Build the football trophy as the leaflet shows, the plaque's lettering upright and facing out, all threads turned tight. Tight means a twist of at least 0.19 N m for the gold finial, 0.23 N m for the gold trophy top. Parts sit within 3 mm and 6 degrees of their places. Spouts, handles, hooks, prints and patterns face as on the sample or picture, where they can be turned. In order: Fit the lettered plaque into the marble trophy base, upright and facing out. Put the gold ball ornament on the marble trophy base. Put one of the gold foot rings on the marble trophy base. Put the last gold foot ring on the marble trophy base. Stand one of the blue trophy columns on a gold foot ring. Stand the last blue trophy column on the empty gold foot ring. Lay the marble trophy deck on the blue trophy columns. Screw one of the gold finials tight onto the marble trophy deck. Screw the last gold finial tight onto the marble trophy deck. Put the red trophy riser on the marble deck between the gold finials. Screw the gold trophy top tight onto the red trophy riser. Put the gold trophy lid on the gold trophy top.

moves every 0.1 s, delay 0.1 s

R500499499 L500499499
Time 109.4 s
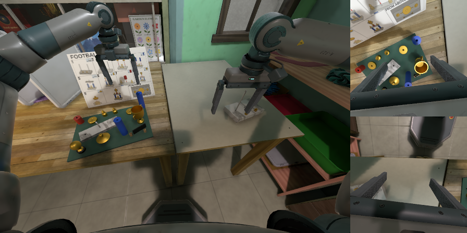C548 R557581334500600500400500496128e637526309 L435579383500600500600500504128e383531318 E498547

R500497499 L500497499
R500493499e499495501 L500493499e502495502
R500486499e499487501 L500486498e502487501
R500477499e499480501 L500477498e502480501
R500470498e498475501 L499470498e503474502
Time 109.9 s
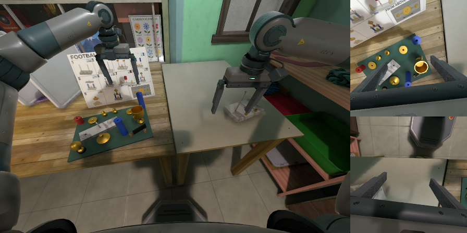C548 R557581334500600500400500496128e637525308 L435579383500600500600500504128e383530318 E498547

R500468498e498473502 L499468499e503473502
R499466499e498471502 L500466499e503471502
R499468499e498471502 L500468499e503471502
R499470499e499472502 L500470499e502472502
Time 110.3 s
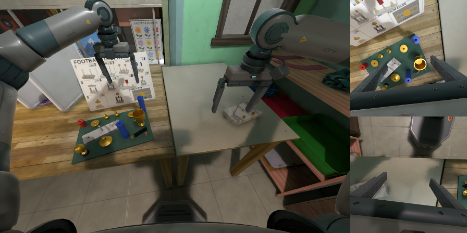C548 R557579334500600500400500496128e637525309 L435577383500600500600500504128e383531318 E498547

R500470499e499471501 L500469499e502471502
R500469499e499471501 L500469498e502470502
R500469499e499471501 L500469498e502470501
R500471499e499473501 L500471498e502473501
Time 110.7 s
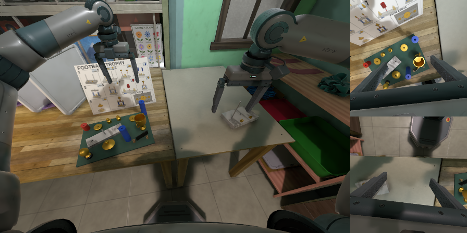C548 R557579334500600500400500496128e637525308 L435577383500600500600500504128e383531318 E498547

R500472498e499474501 L499472499e502474502
R499472499e499473502 L499472499e502474502
R499470499e499472502 L499470499e502472502
R499470499e499471502 L500470499e502471502
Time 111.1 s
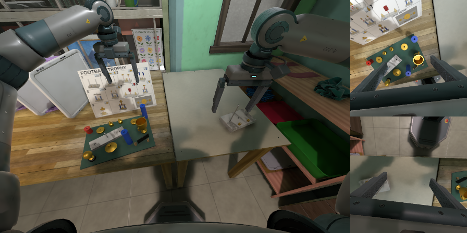C548 R557579334500600500400500496128e637524308 L435577383500600500600500504128e383529318 E498547

R500471498e499471501 L500471498e502471502
R500475498e500473501 L500475498e501473502
R500481498e500480501 L500481498e501480502
hold
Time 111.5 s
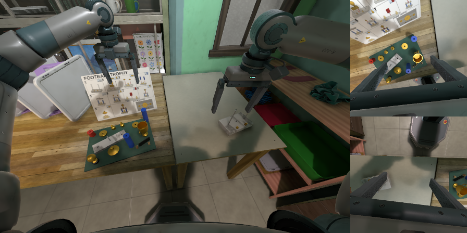C548 R557580334500600500400500496128e637526308 L435578383500600500600500504128e383531318 E498547

R500495499
hold
hold
hold
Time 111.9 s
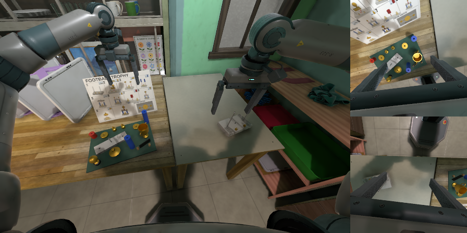C548 R557581334500600500400500496128e637526309 L435579383500600500600500504128e383532318 E498547

hold
B500500501
B502502508
B506506521
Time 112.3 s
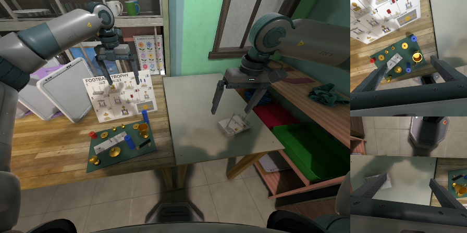C548 R557581334500600500400500496128e637526308 L435579383500600500600500504128e383532318 E498547

B509510535
B512514547
B515517557
B518519566
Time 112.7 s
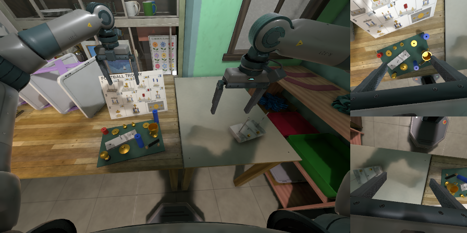C548 R556581334499600500400499496128e635526309 L434579383500600500600500504128e381532319 E498547

B519521573
B519523578
B519523579
B519523579
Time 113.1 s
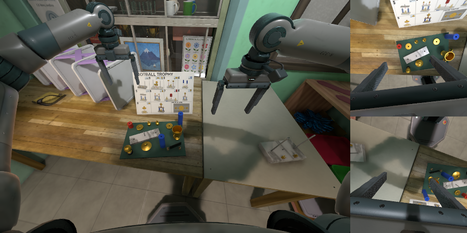C548 R557581334500600500400500496128e640526303 L435579383500600500600500504128e386532320 E498547

B519522576
B518521571
B516518563
B514515554
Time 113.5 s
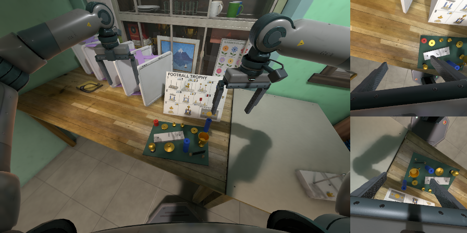C548 R557581334500600500400500496128e641526304 L435579382500600500600500504128e386531319 E498547

B511512543
B508508530
B504504516
hold
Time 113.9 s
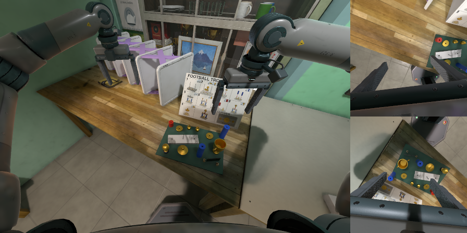C548 R557581334500600500400500496128e639526307 L435579382501600500600499504128e384532318 E498547

hold
hold
hold
hold
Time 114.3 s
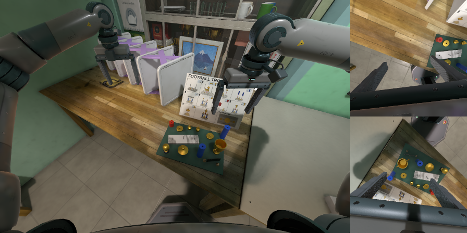C548 R557581334500600500400500496128e636526309 L435579383500600500600500504128e382532318 E498547

hold
hold
hold
hold
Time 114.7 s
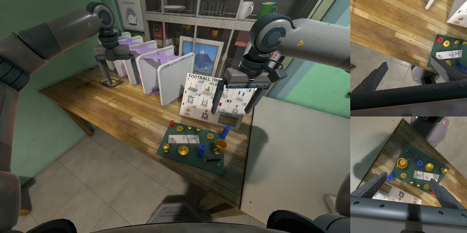C548 R557581334500600500400500496128e637526308 L435579383500600500600500504128e383532318 E498547

E492500
E470501
E437503
E403505
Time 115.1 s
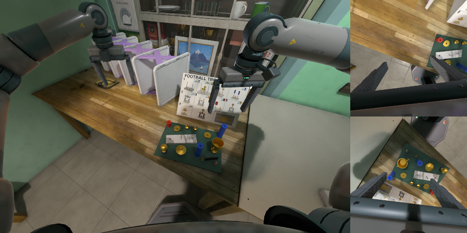C548 R554581336500600500400500493128e634526313 L430579381500600500600500507128e380532314 E496547

E376506
E363506
E365506
E383505
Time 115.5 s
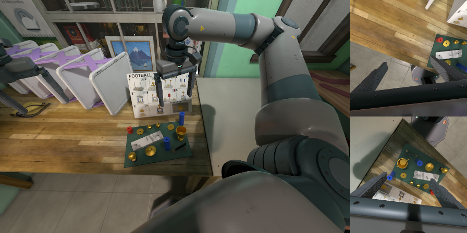C549 R502581348500600500413500450128e585526363 L371579334500600500586500550128e355531253 E470549

E414504
hold
hold
hold
